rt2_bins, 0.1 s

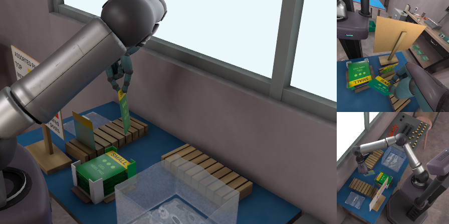R 442 260 218, 0 -26 -97, -83 54 -14, 0, tips 16 39 124, 16 53 125, 7 45 64, -10 42 58, -22 41 52. Base. Camera 51 -711 707, 43 77 -48, 87 -49 1

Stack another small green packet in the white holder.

0 126 126 128 124 126 115 254 128 128 128 128 128 128 128 128 128 128 128 128 128 128 128 128 128 128
